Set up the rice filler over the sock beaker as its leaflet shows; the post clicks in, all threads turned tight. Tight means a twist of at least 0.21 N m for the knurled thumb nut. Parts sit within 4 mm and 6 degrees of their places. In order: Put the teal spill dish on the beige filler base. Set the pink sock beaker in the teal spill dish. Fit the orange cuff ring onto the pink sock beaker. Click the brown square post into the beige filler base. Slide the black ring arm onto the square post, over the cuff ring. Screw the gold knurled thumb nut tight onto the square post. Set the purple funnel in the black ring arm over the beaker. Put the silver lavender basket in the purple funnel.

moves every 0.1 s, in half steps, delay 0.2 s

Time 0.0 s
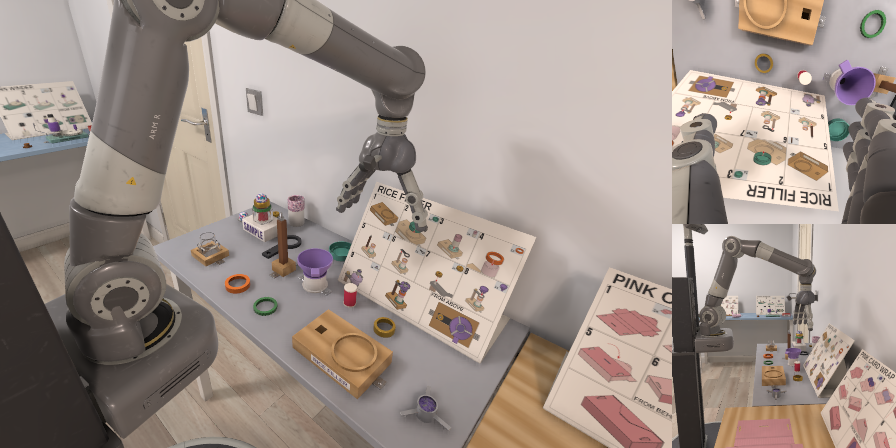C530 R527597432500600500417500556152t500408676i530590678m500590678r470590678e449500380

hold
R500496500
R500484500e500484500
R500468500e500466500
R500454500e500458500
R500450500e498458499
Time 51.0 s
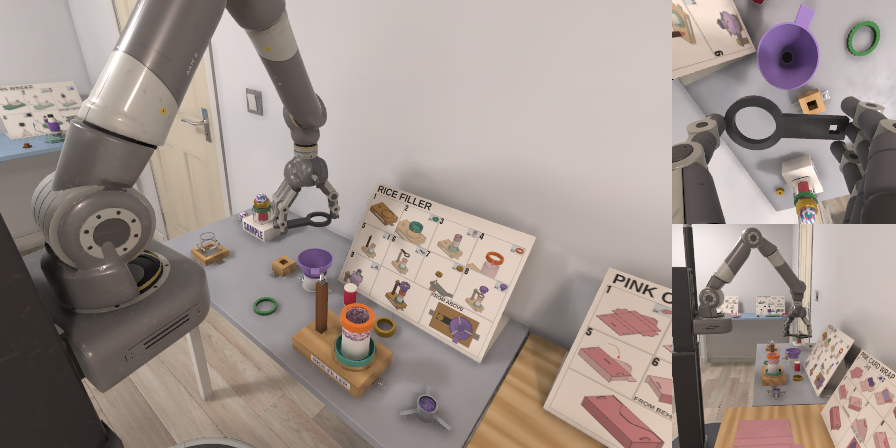C530 R484622468500600501406501466143t500419677i530574680m500584677r470573680e456486403

R546470398499544502500
R543472395500544500500
R540476393498544499500
R535480392497544500500
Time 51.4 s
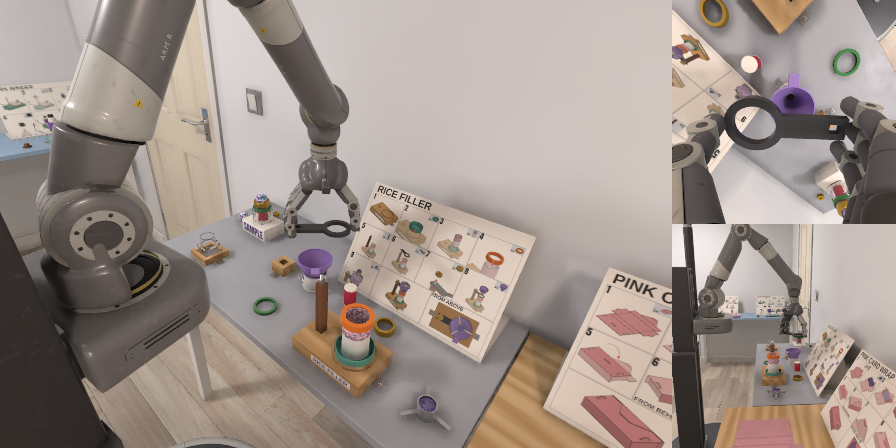C530 R495615445500600501400500500142t500418677i530573680m500584677r470573680e453479389

R532482390497544500500
R529484388498544499500
R523488386500544500500
R517492387499542502500
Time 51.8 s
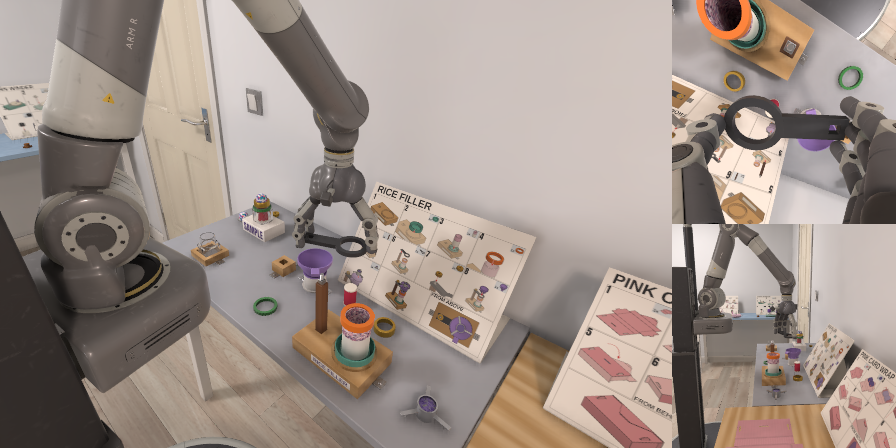C530 R503611420500600500406500534142t500418677i530573680m500584677r470573680e447474378

R512498401497536500500
R506508423497528500500
R502514452497518500500
R501516481
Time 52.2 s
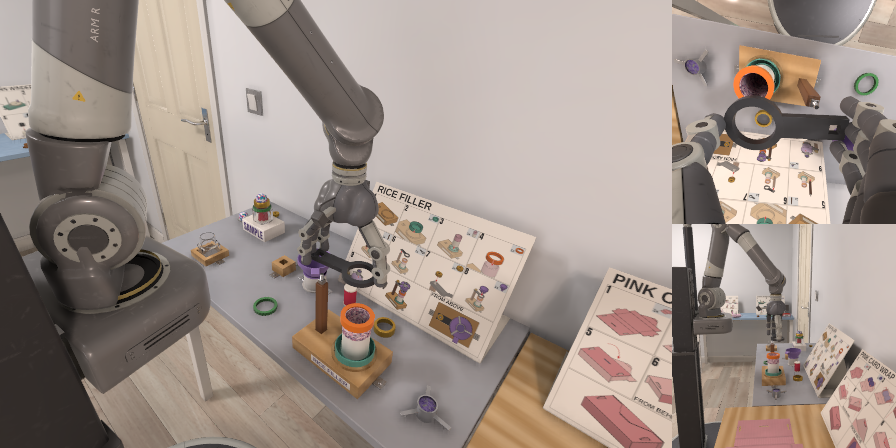C530 R506610397500600501420500560142t500418677i530573680m500584677r470573680e441471370

R502512497
hold
hold
hold
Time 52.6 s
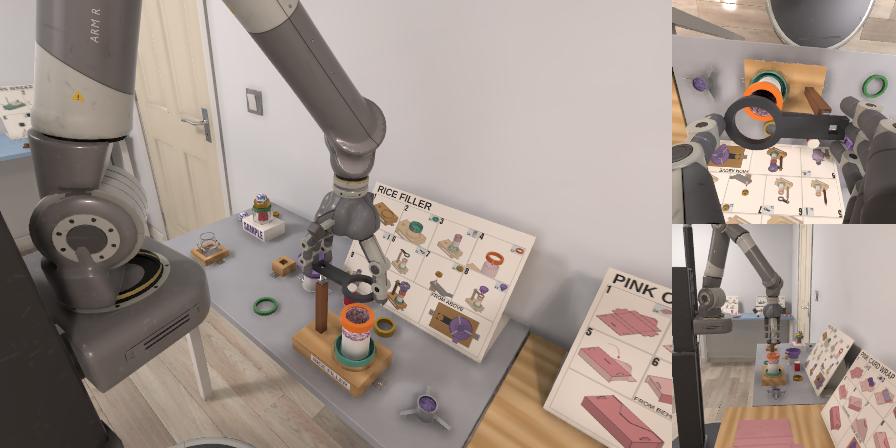C530 R507613393500600500424500565142t500418677i530573680m500584677r470573680e443472369

R499516502
R499530502m500483504
R500532503
R500528500
R498522499
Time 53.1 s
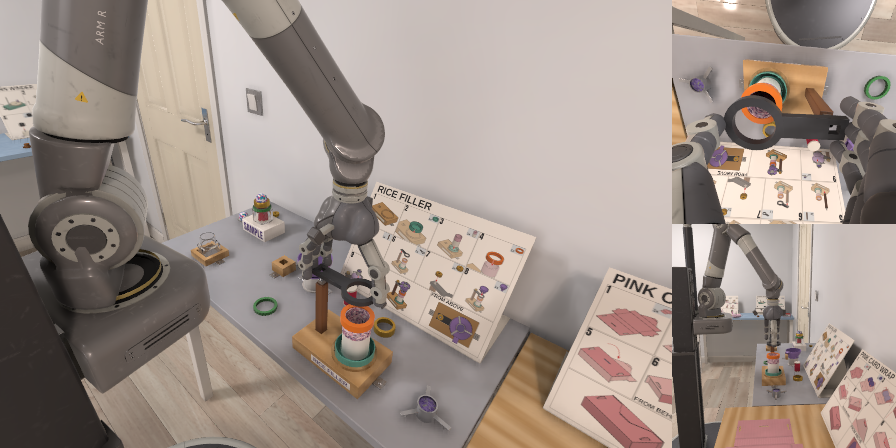C530 R506616393500600500423500564142t500418677i530573680m500584677r470573680e445473370

R500516500
R500508500
hold
hold
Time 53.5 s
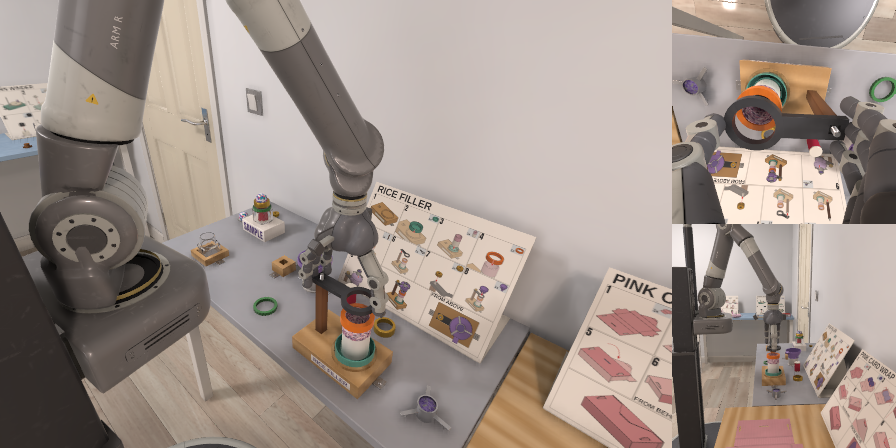C530 R506621393500600500423500564142t500418677i530573680m500584677r470573680e450474372

Rt500508502
Rt500505502i500508498m500486504r500508499
Rt500500501i500523494m500494503r500526493
Rt500494500i500537488m500503502r500536488
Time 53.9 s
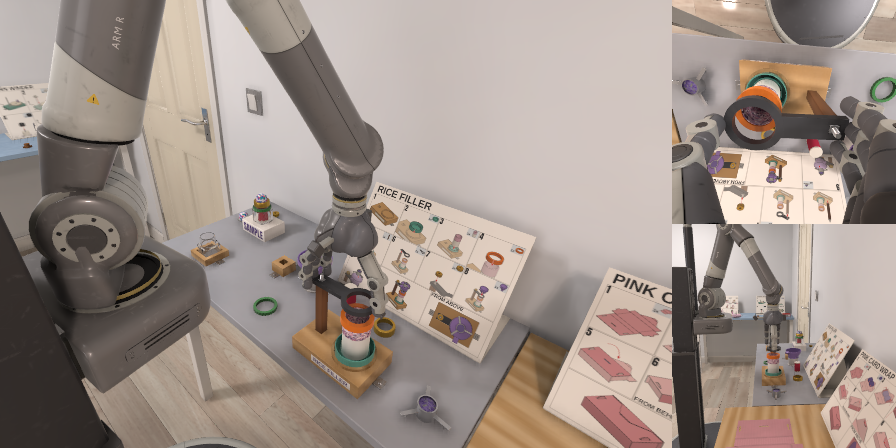C530 R506621393500600500423500564143t500418677i530573680m500584677r470573680e450474372

Ri500537483m500506501r500537483
Rt500492499i500525485m500505500r500527484
Ri500515488m500503499r500516488
Ri500509493r500507494
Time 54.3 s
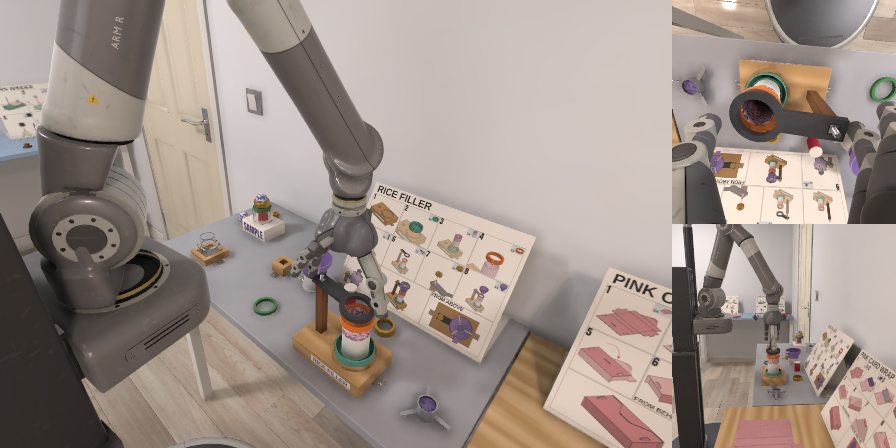C530 R506621393500600500423500564152t500412677i530613666m500588679r470614666e450474372

hold
R500496500
R500478500
R500460503t500504500m500495500
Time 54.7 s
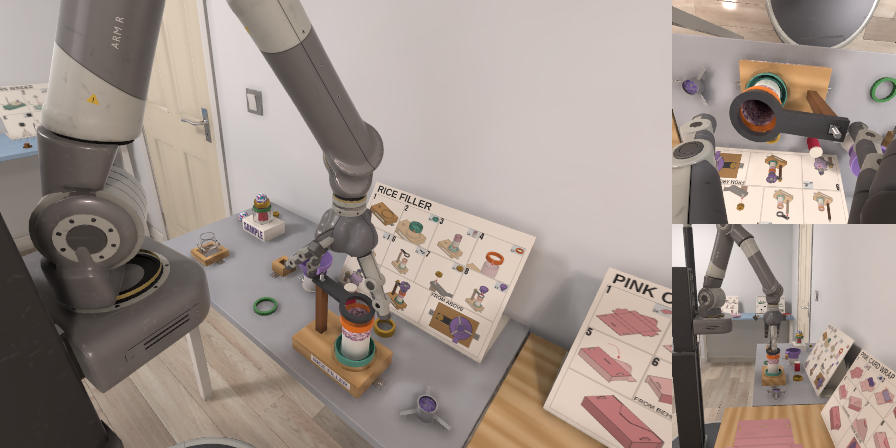C530 R506621393500600500423500564152t500407676i530625656m500590678r470624657e450474372

R499458512t500512500m500488500
R496468529500502500500m500488500
R495476563t500510499m500489500
R490480593501500498500t500508499m500489500
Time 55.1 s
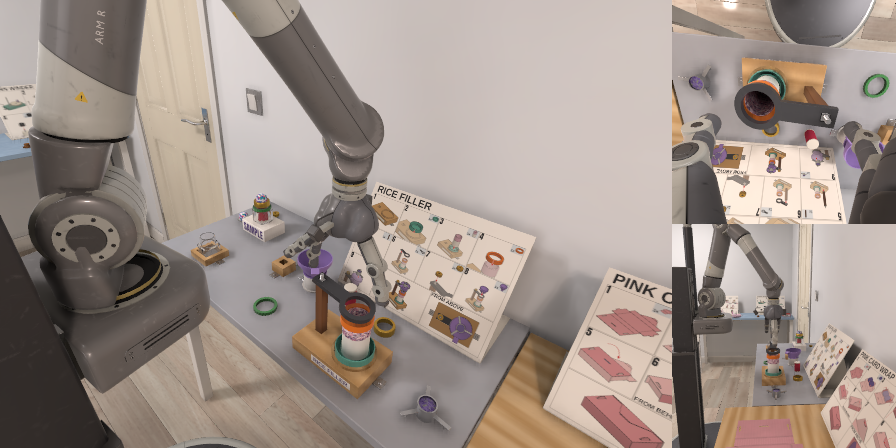C530 R506613395500600500424500565142t500415677i530625657m500581678r470624657e444472370

R482486610t500507500m500489500
R480490616503500500500t500507500m500489500
R476492619503500500500t500507500m500489500
R474494619t500508500m500489500
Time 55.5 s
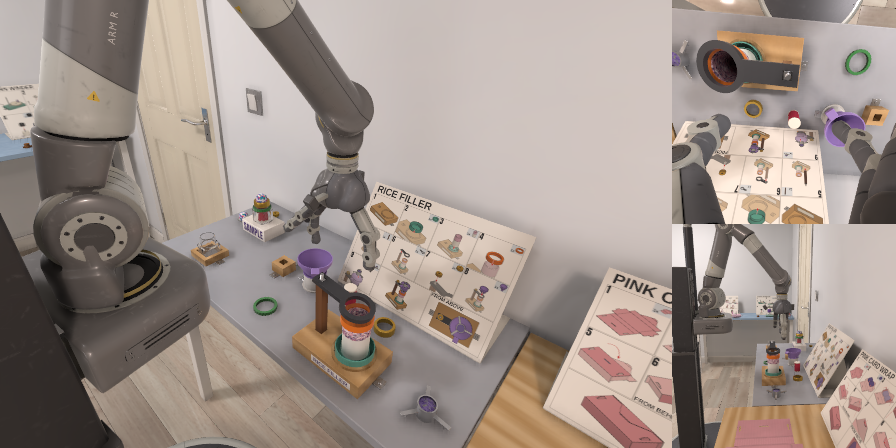C530 R503610416501600500424501565119t500425676i530625657m500567678r470624657e443472374

R470496617504502498500t500508500m500489500
R470498617t500508500m500488500
R469500615t500509500m500488500e506518556
R466502616504500498500t500509500m500488500
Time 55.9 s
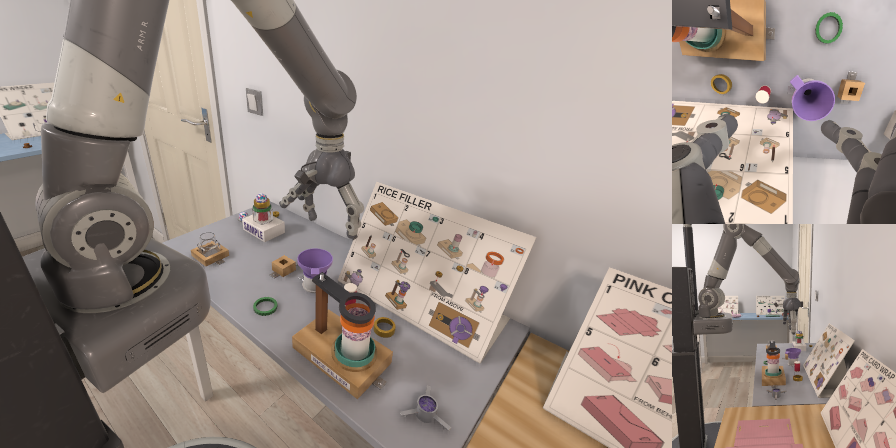C530 R497608442502600501425501566097t500433676i530625657m500554678r470624657e446475383

R464502615t500510500m500488500
R461504612t500510500m500489500
R460508611504500498500t500509500m500495500
R460510611t500511500m500496500
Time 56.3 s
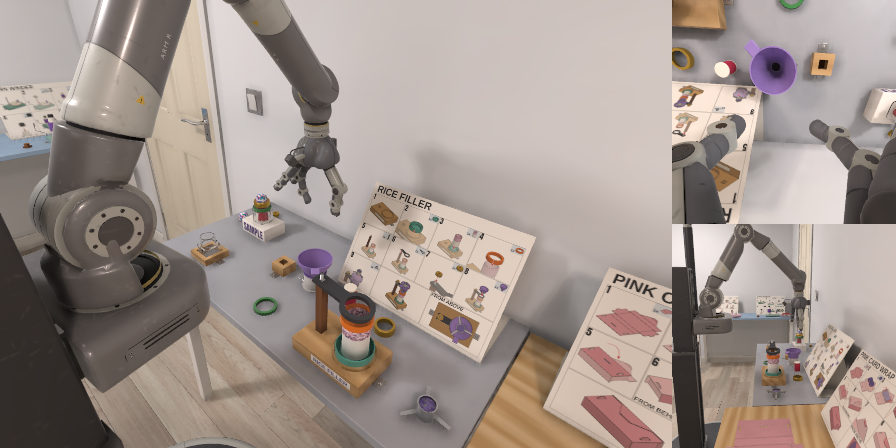C530 R489609468503600502425501566072t500443677i530625657m500539678r470624657e447480396

R457510612t500511500
R456512609504500498500t500512500
R453518609t500501499m500497499
R450520607504500498500t500504499i500498502m500492498r500498502
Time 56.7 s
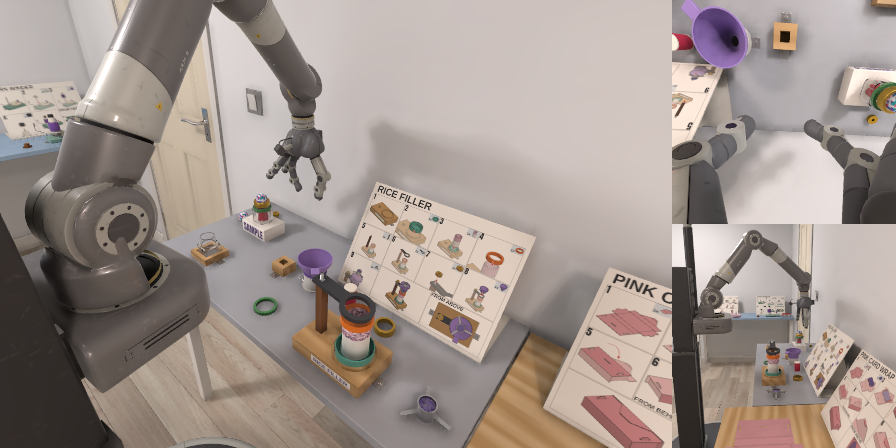C530 R480611493504600503425501566055t500455677i530625657m500534678r470624657e448488411

R450526604i500499500m500499500r500501500
R451530603504500498500t500507499i500499501m500495499r500498501
R449536601t500503500i500501499m500504501r500501499
R446542599504500498500t500502500m500500499r500501499
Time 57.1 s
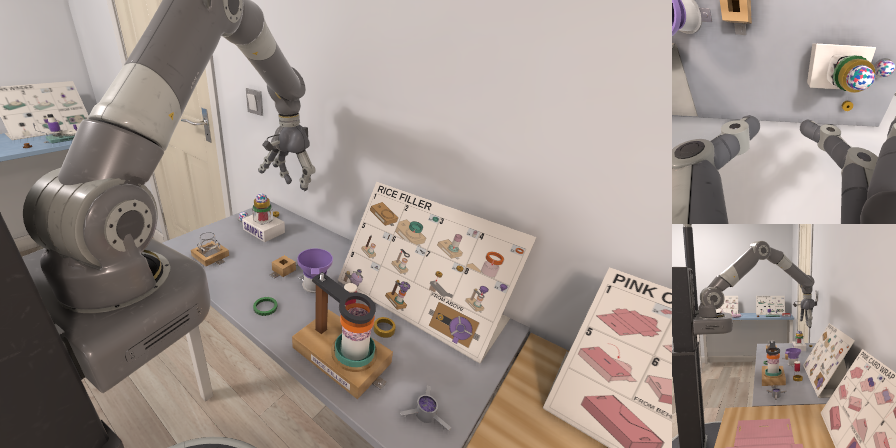C530 R469616517505600505425501567047t500460676i530622659m500530677r470625657e445500427

R448552593t500502501i500503497m500504501r500505496
R450560587504500498500t500502500
R454574578i500503497m500503501r500502498
R457586570
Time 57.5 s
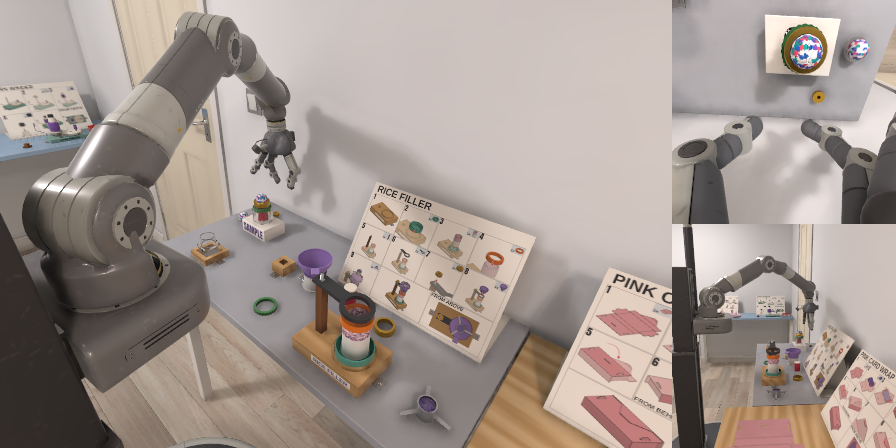C530 R457626539506600505426501567045t500463676i530622659m500531678r470624658e440518442

R469598554i500504496
R480600535
R490582517
R497556508506500499500
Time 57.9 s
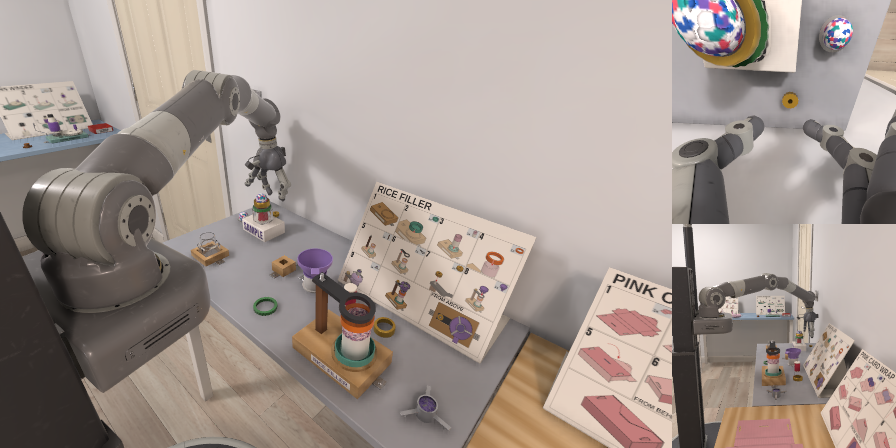C530 R448646552507600506426501567046t500464676i530622659m500533678r470625657e434544454

R503528502
hold
hold
hold
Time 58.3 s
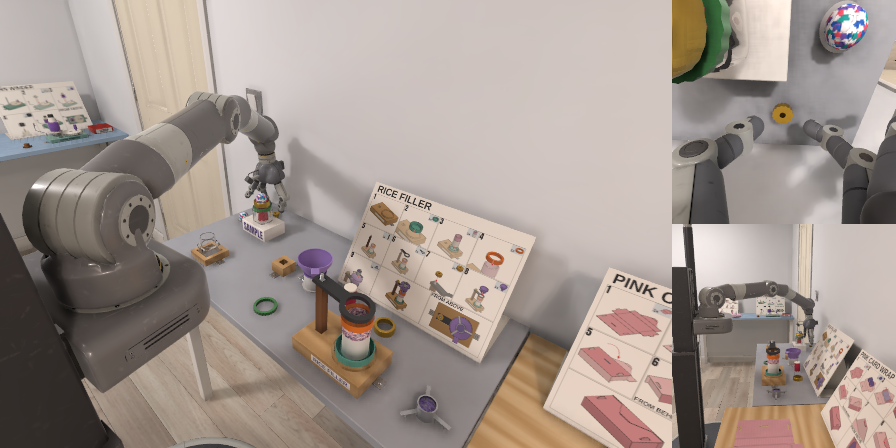C530 R447657554507599508426500567046t500464676i530622659m500533678r470625657e433555456

hold
hold
R500516497t500508500i500503498m500491500
R500530497t500501500m500497499
R498534499t500505499i500499500m500492498r500496503
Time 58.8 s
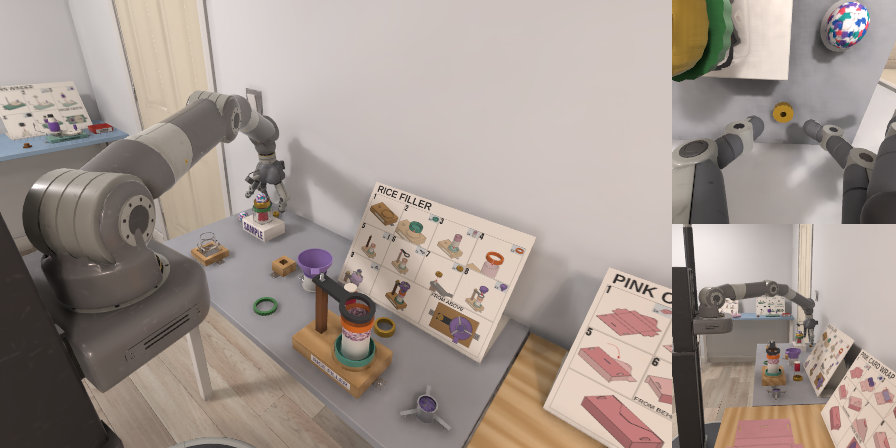C530 R447657554507599508426500567046t500464676i530622659m500533678r470625657e433555456

R500528500t500505500i500501499m500495500r500499500
R500514500t500504500m500497501r500501499
Rt500504501m500498501
Rt500504500m500498500
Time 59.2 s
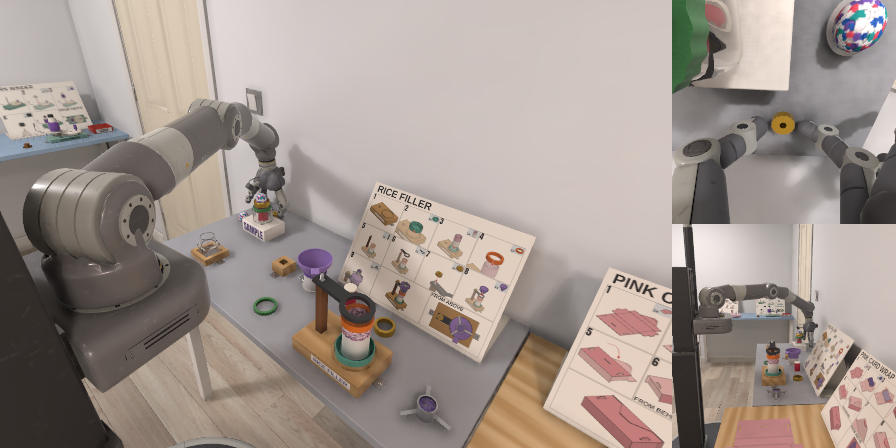C530 R447663554507599508426500567033t500469675i530623658m500525677r470622659e433559456

Rt500503499i500499501m500494498r500499501
R500504500t500507498i500493506m500489497r500494505
Rt500509497i500493506m500485495r500493506
Ri500492506m500488496r500492506
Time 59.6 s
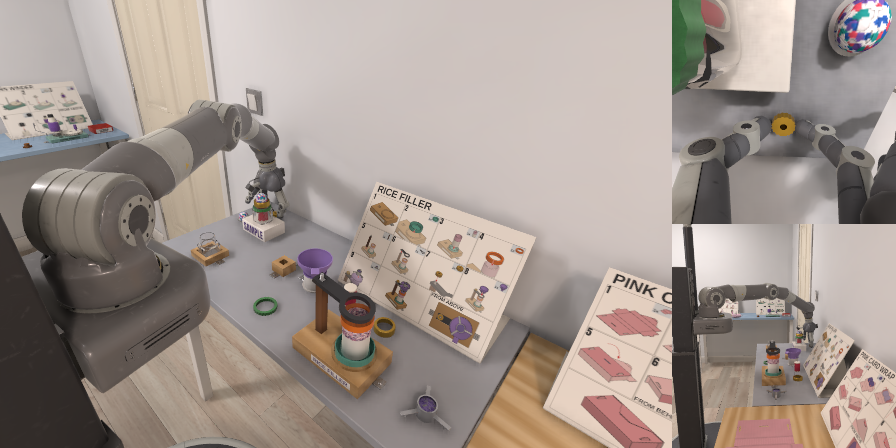C530 R447663554507599508426500567026t500473676i530624657m500523678r470625657e433560456

Rt500510497i500492506r500492506
Rt500509498i500492506r500492506
Ri500492505r500492505
Ri500492505r500492505
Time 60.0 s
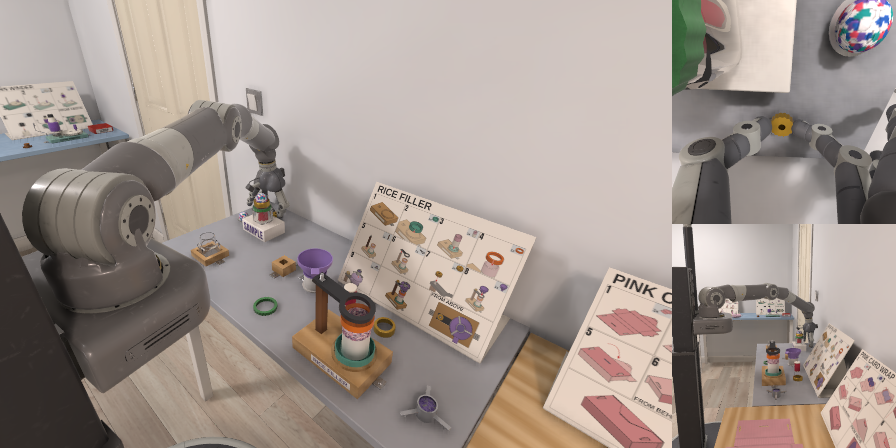C530 R447663554508599508426500567022t500474675i530615665m500519677r470615664e433560456

Ri500492505r500492505
R500498500i500492505r500492505
R500478500t500509497i500492504r500492504
R502452497t500510497i500495502m500489496r500493504
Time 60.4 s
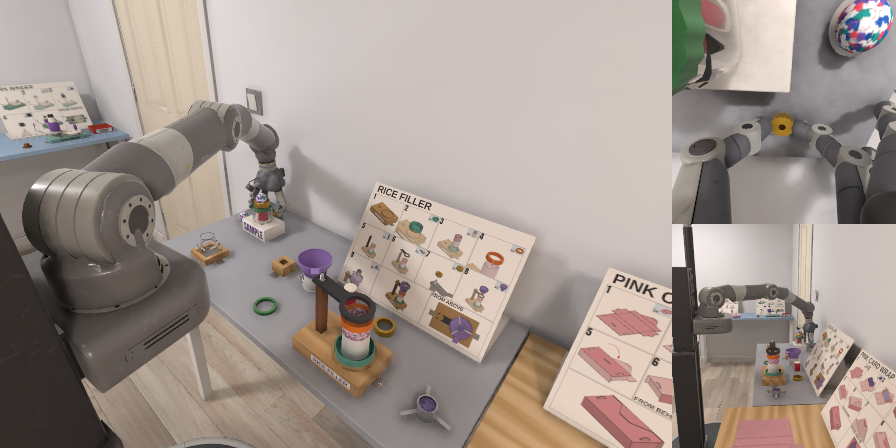C530 R447663554508599508426500567022t500474675i530605671m500519677r470606671e433560456

R509418487500498500500i500497501r500494503
R516398474499496502500i500497501
R526394457499494502500
R535400441498494499500
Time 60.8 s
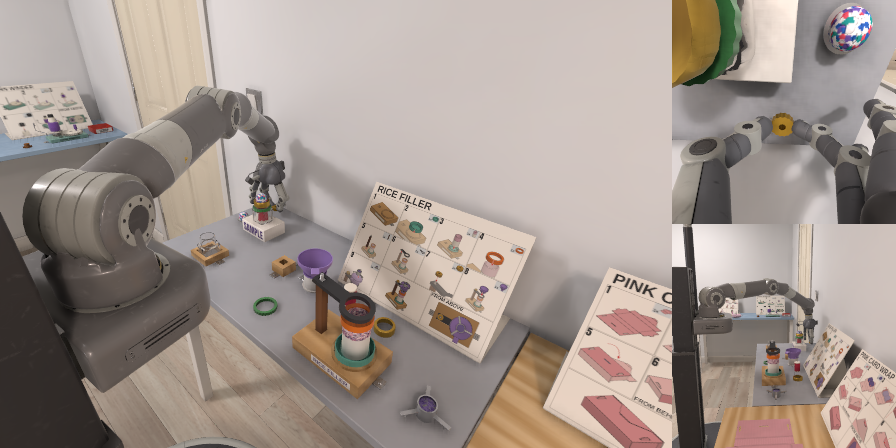C530 R447653553508599508425500567022t500474675i530597675m500519677r470597676e434549455

R542412427498492499500
R547424418497490500500
R550434410497490500500
R549442405497488500500
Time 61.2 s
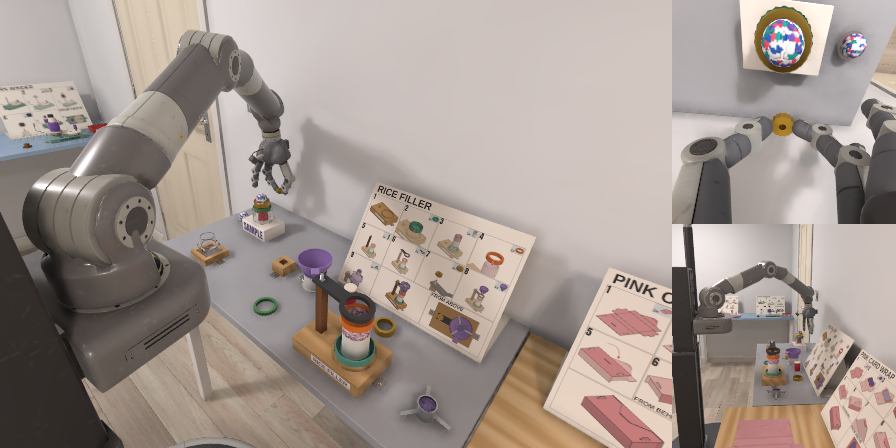C530 R455632541507599509422500562022t500475675i530595676m500520677r470595676e439522445

R545452399497488500500
R546458398497488500500
R547464393497488500500
R544468391497488500500
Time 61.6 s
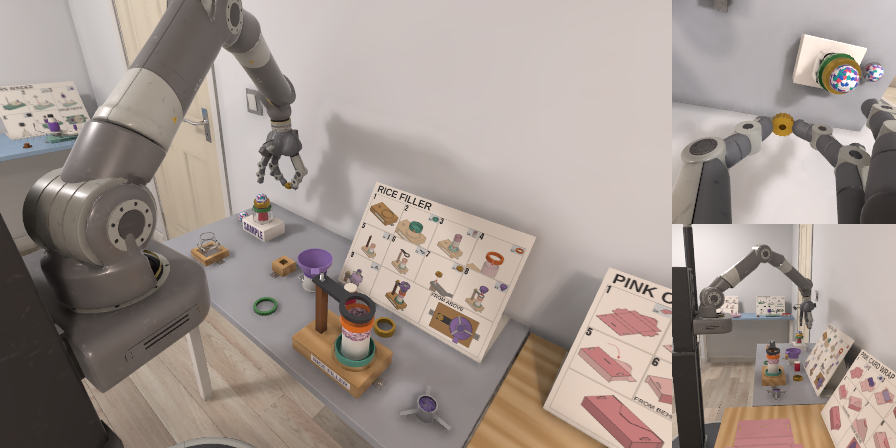C530 R465619520507599509417500555022t500475675i530595676m500520677r470595676e444502429

R543472388497488500500
R540474389497488500500
R539478388498488499500
R537480386498488499500
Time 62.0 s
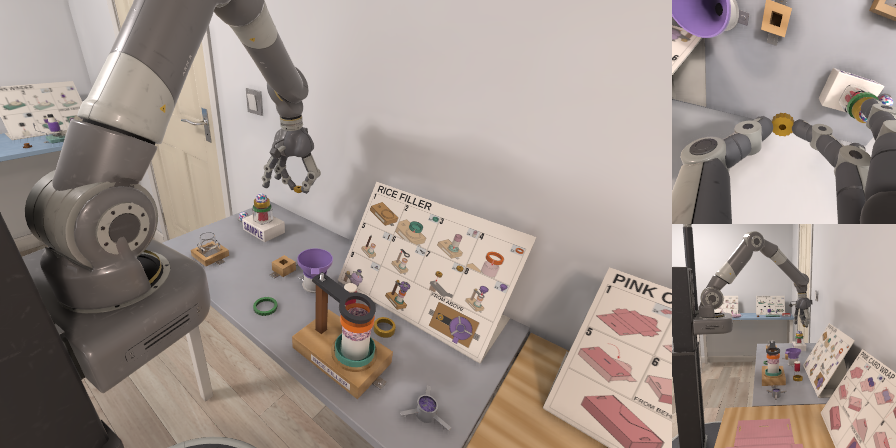C530 R475612496506599510412501547022t500475675i530595676m500520677r470595676e448488411

R534482387497486500500
R533486386499486502500
R530488383499488502500
R527488384498488499500
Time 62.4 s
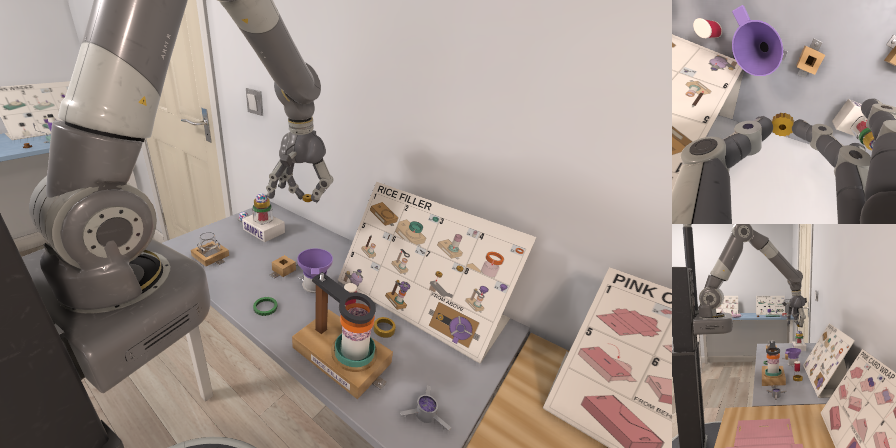C530 R483607471506599510407501538022t500475675i530595676m500520677r470595676e446478393

R525490383498488499500
R522494383497488500500
R521496382497488500500
R518498382498488499500
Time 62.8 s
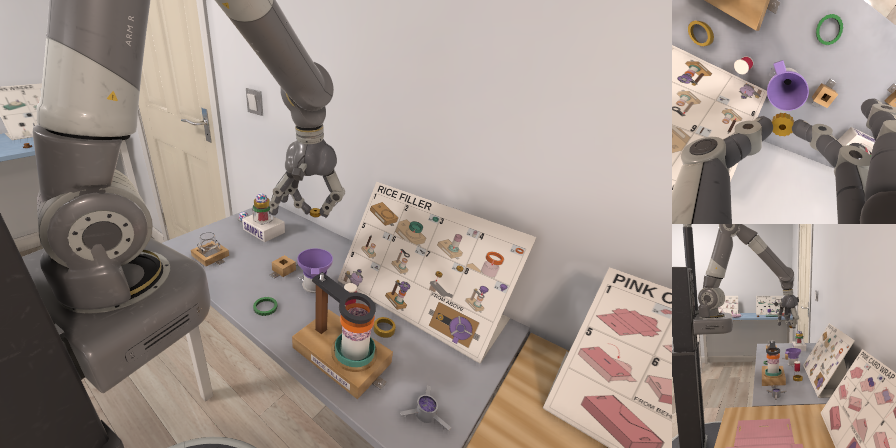C530 R489605445505599511404502528022t500475675i530595676m500520677r470595676e440472378

R514500382498488499500
R510502387497488500500
R508508407499490502500
R503514434500492500500
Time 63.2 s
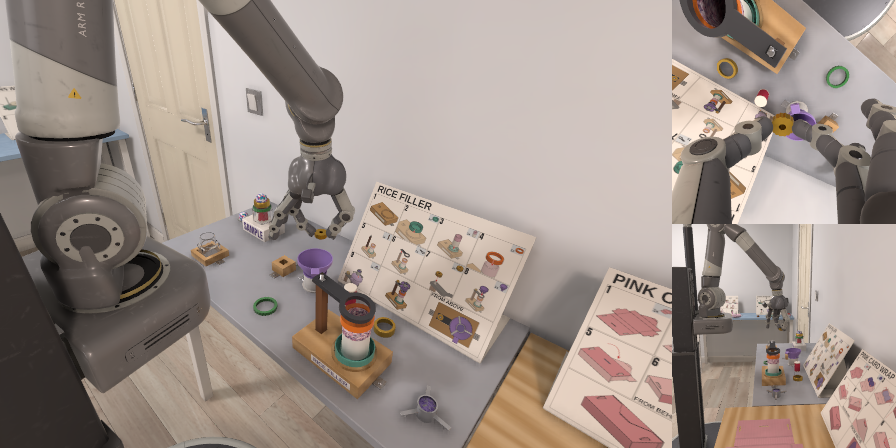C530 R493604418505599511402502519022t500475675i530595676m500520677r470595676e431469368

R501518464
R500516490
R500508500497500500500
R500502500
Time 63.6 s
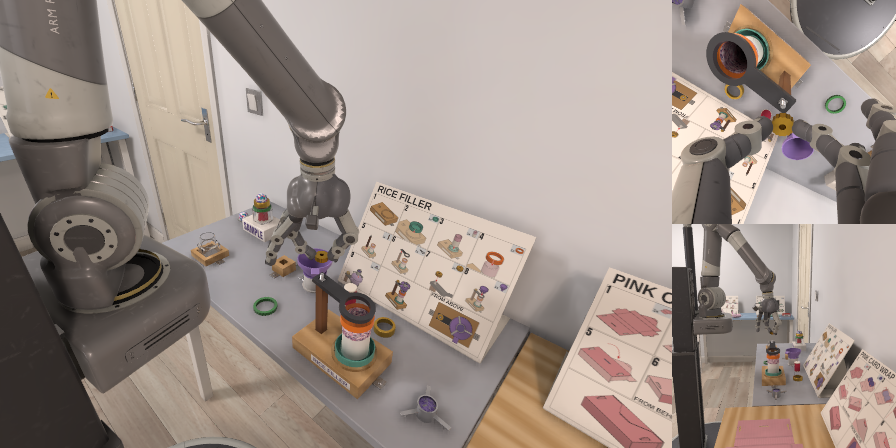C530 R494607403504599512401502513022t500475675i530595676m500520677r470595676e428469364

R500500500
hold
R502500501497500500500
R502506504490500503500
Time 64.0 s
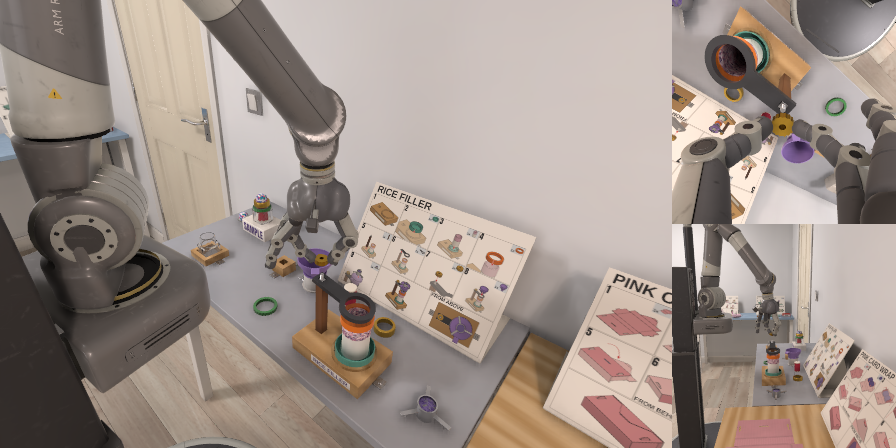C530 R494608403504599511401502513022t500475675i530595676m500520677r470595676e429469365

R504514505484500506500
R504526505485500504500
R500536503490500503500
R499532502
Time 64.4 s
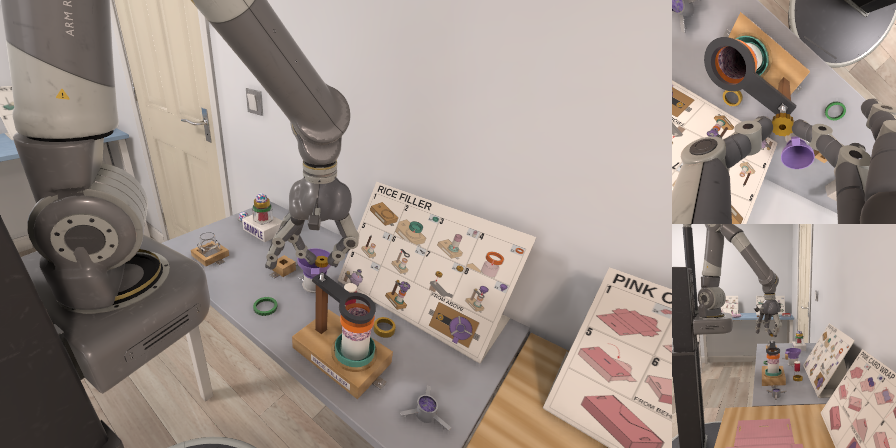C530 R494610403501600504401501513022t500475675i530595676m500520677r470595676e434470367

R500522500
R500510497
hold
R500500500t500506498i500499501m500493498r500499500
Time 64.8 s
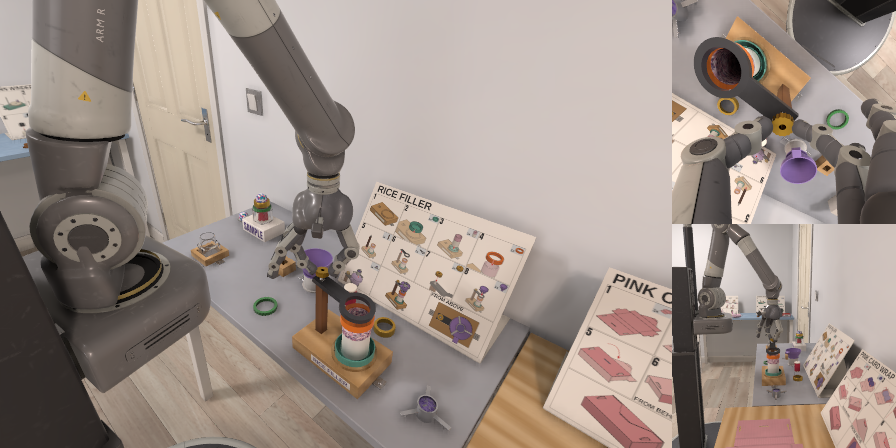C530 R495617404500600500401500513021t500475675i530595676m500520677r470595676e441471371

Rt500503499i500501500m500496499r500501499
R500500500500504500500i500503499r500504498
R500500500500524500500i500505498r500506497
R498500499500548500500i500505497m500495499r500505498
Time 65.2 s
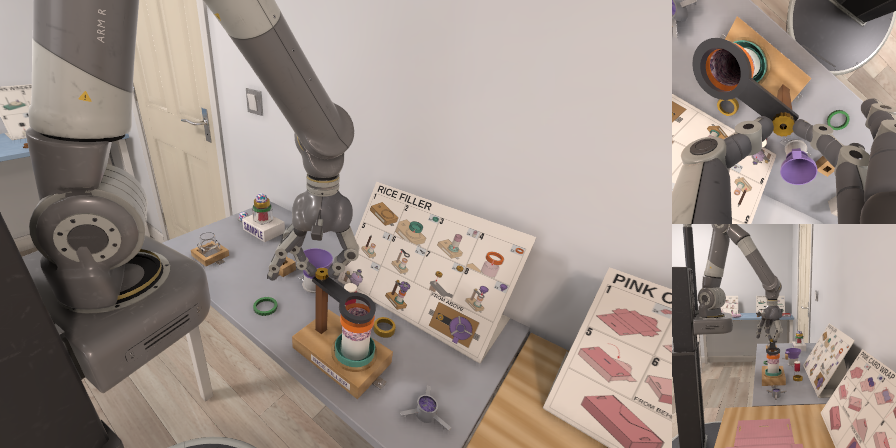C530 R495617403500600500401500513022t500475675i530596676m500521677r470595676e441471371

R500500497500572500500m500494499
R500500500500590500500t500505499i500500499m500492498r500500501
R502500501500596500500t500506498i500497501m500491497r500497501
R502502501500598500500t500507498i500496502m500489497
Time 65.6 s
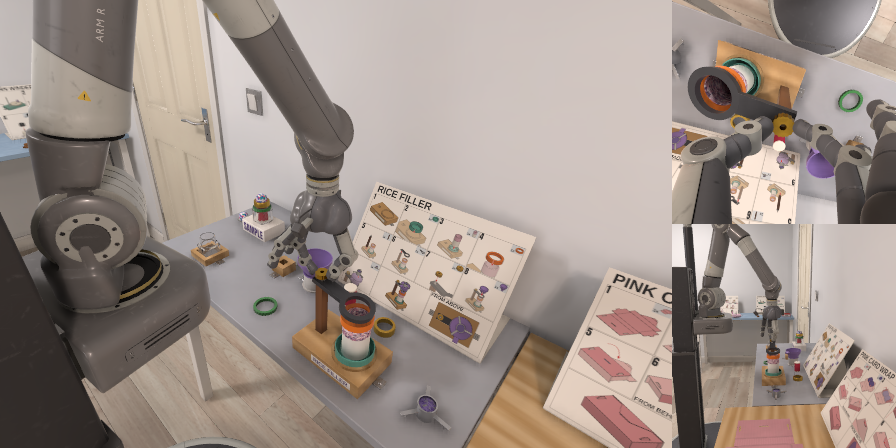C530 R495617403500600500416500554022t500475675i530601673m500520678r470601674e440471371

R503502500500598500500t500508498i500496502m500488496r500498501
R503500500500598500500t500508497r500497501
R503500500500598500500i500498501m500487495
R503500500500598500500
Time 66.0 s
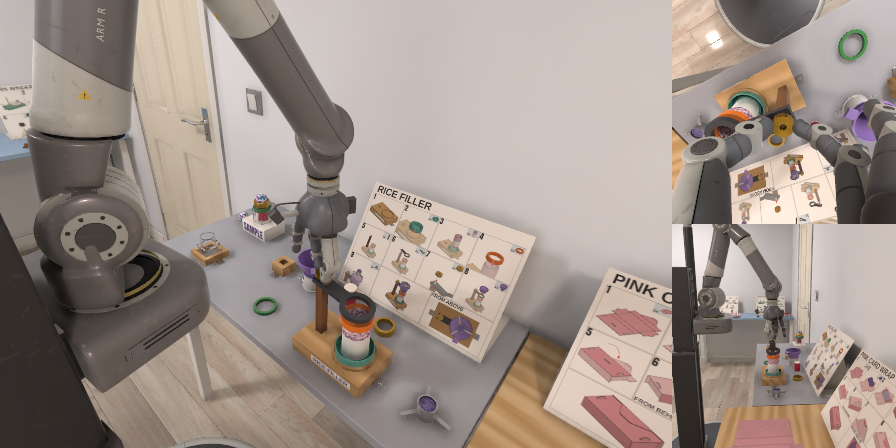C530 R495617403500600500476500597021t500476675i530596675m500520678r470598675e440472372

R501500498500598500500
R501500498500598500500
R501500498500598500500
R501500498500598500500
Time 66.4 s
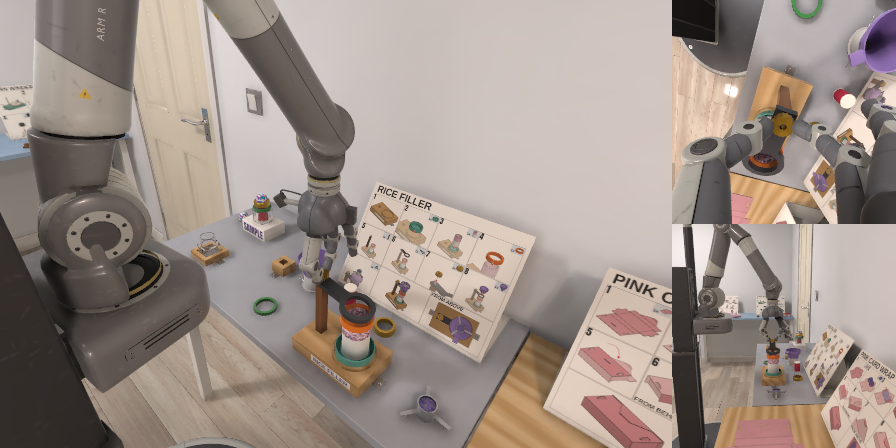C530 R495617403500600500549500587021t500476675i530595676m500520678r470595676e440472373

R502500497500598500500
R502500497500598500500
R500500497500596500500
R500500497500596500500
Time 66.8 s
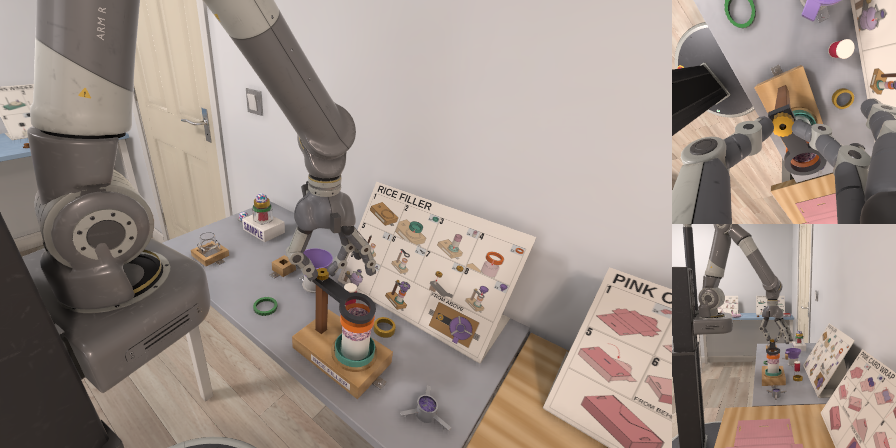C530 R495617403500600500596500529021t500476675i530595676m500519677r470595676e439472375

R500500497500598500500
R500500497500598500500
R500500497498598499500
R500500497498598499500
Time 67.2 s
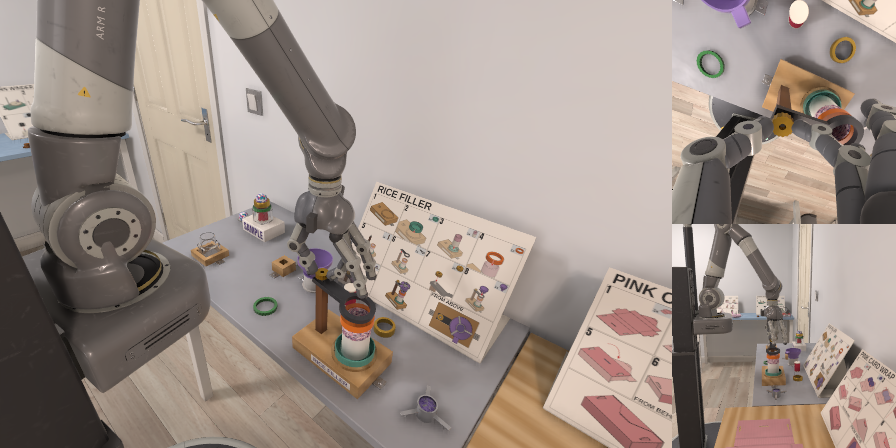C530 R495617403499600500589501455021t500475675i530595676m500519677r470595676e439472376

R498500499500598500500
R498500499500598500500
R498500499500598500500
R498500499498598499500
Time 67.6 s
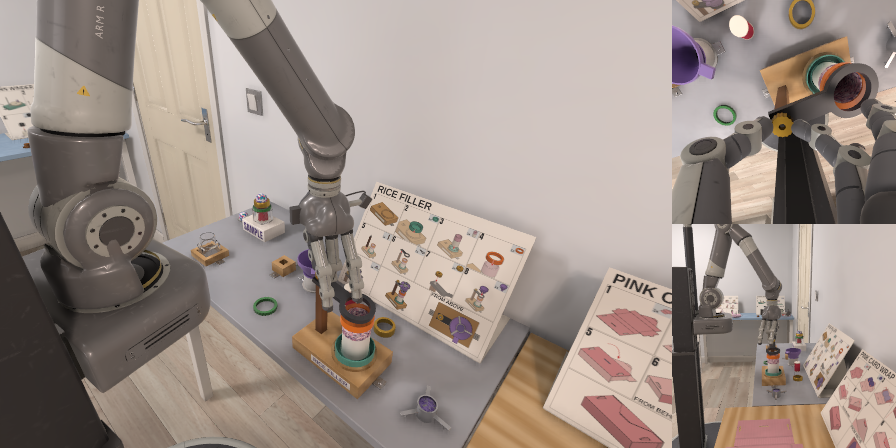C530 R495617403499600500533500406021t500475675i530595676m500519677r470595676e438472377

R497500500498598499500
R497500500500598500500
R500500500500598500500
R500500500500598500500
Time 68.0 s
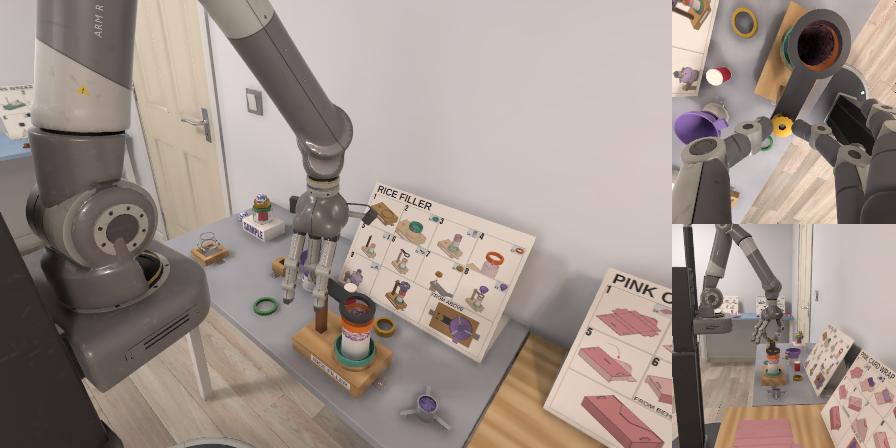C530 R495617403500600500459500409021t500475675i530595676m500519677r470595676e437472378

R499500502500578500500
R500500500500538500500
hold
Rt500507498m500491497
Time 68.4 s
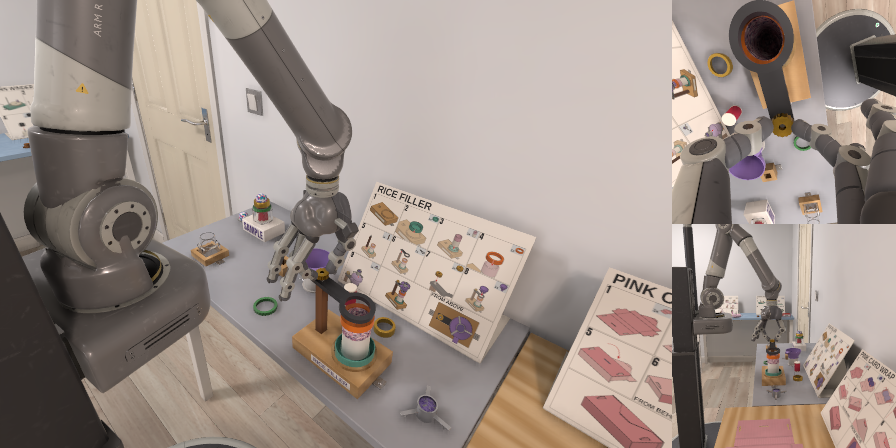C530 R494617403500600501413500451021t500475675i530595676m500519677r470595676e436472380

Rt500504499i500499501m500495498
R500500500500496500500t500502499m500497499
R501500498500486500500t500501500i500500499m500499500
R501500498500462500500t500499500i500500499m500501500
R501500498500430500500t500497500m500502500
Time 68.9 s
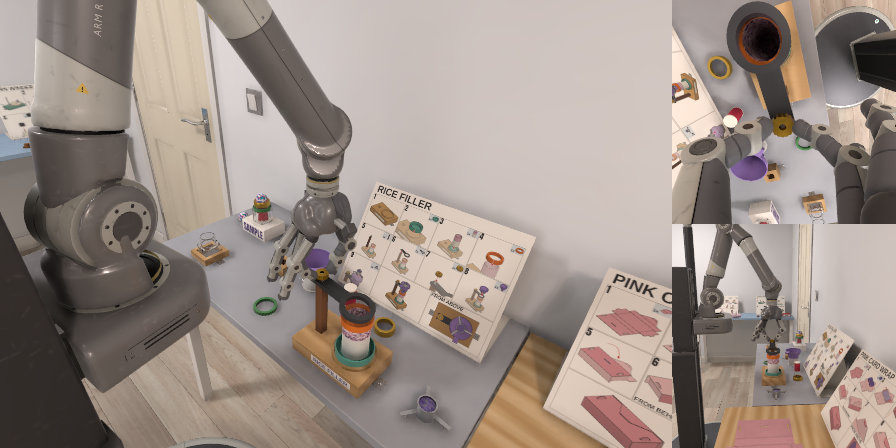C530 R495617403500600500413500451022t500475675i530595676m500520677r470595676e436472380

R500500500500410500500t500497500i500501500m500502500
R500500500500404500500
R501500498500402500500
R503500500500402500500i500510495m500503500r500510495
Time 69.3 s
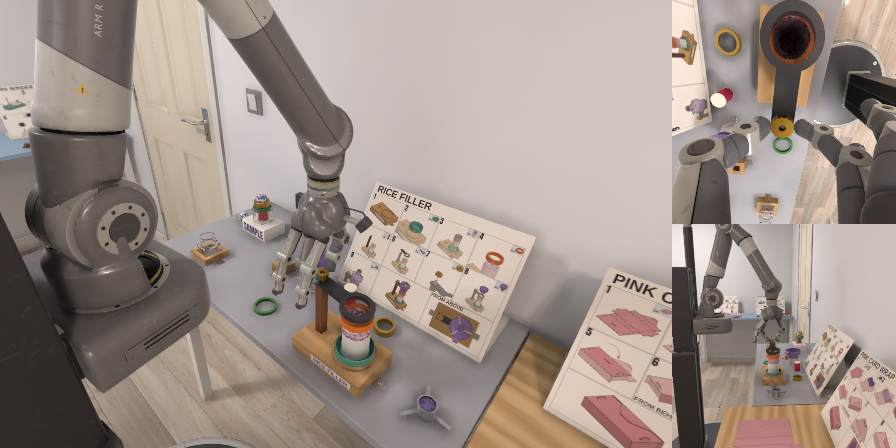C530 R495617403500600500446500416027t500472675i530595675m500522678r470595676e436472379

R502500501500402500500i500519489m500504500r500516491
R500500500500402500500i500519489r500516491
R500500500500404500500r500513492
R502500501500404500500i500509493r500510493
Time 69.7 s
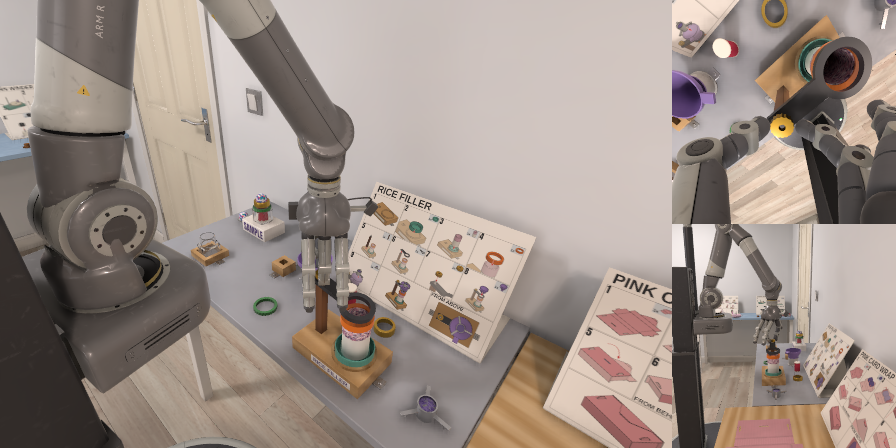C530 R495617403500600500519500402030t500471675i530604671m500525678r470603672e438472378

R502500501500404500500i500508494r500510493
R500498500500402500500t500500501i500507494r500508493
R500498500500402500500r500505496
R500500500500404500500
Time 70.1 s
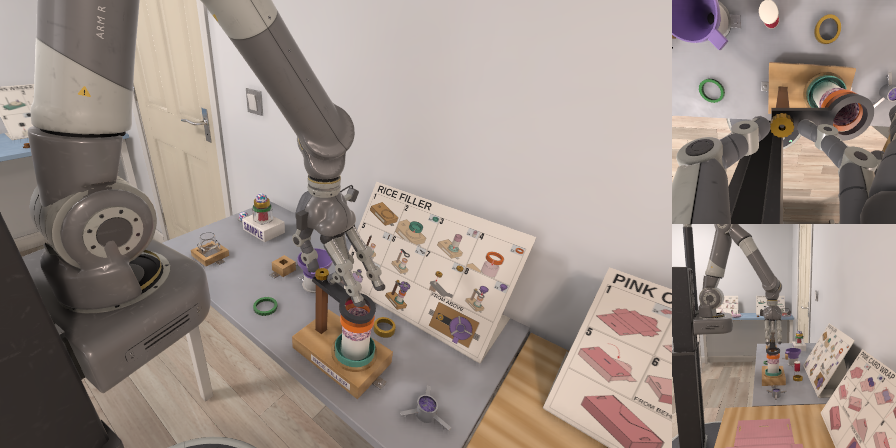C530 R495617403500600500581500441032t500471675i530620661m500527678r470619662e438472376

R500500500499404502500i500505496r500502498
R499500502499404502500i500505496
R500500503502402501500
R500500500502402501500i500503497
